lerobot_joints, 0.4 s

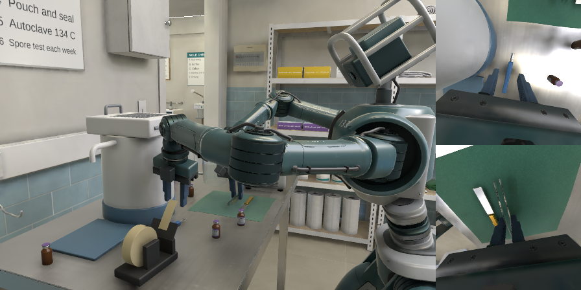R joints 107 3 -113 86 -73 84 -13, 437 -9 32, 0 -25 -97, 100 -1 0, 13. L joints 97 51 -92 90 -80 79 -58, 532 240 86, 13 -23 -96, -98 9 -16, 40. Torso joints 368. Base. Camera 126 971 379, 36 -92 -17, -93 -36 1
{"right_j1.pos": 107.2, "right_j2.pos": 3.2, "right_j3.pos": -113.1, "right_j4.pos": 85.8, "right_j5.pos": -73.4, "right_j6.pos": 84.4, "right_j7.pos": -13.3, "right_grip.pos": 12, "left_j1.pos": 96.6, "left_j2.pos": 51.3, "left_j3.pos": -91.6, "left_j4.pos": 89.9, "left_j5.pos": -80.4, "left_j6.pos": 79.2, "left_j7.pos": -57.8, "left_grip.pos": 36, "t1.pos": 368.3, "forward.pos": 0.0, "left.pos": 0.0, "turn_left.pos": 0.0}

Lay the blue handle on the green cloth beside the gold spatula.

{"right_j1.pos": 105.6, "right_j2.pos": 2.8, "right_j3.pos": -114.1, "right_j4.pos": 85.6, "right_j5.pos": -74.7, "right_j6.pos": 83.0, "right_j7.pos": -12.9, "right_grip.pos": 25, "left_j1.pos": 96.7, "left_j2.pos": 51.4, "left_j3.pos": -91.8, "left_j4.pos": 90.2, "left_j5.pos": -80.5, "left_j6.pos": 79.1, "left_j7.pos": -57.5, "left_grip.pos": 36, "t1.pos": 368.3, "forward.pos": 0.1, "left.pos": 0.0, "turn_left.pos": 0.0}
